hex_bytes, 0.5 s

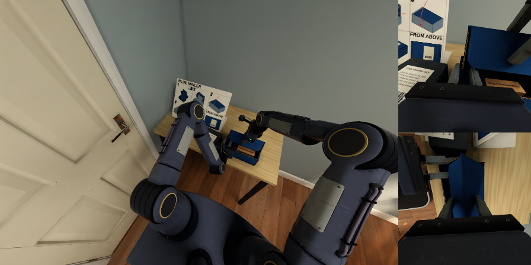R 267 624 453, -10 96 26, 44 -19 88, 51. L 183 683 478, 42 17 89, 91 -3 -42, 22. Base. Camera 784, 0 79 62, 100 0 0

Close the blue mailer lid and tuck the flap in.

8008008008008008008B08027F9720800800800CC9800800800
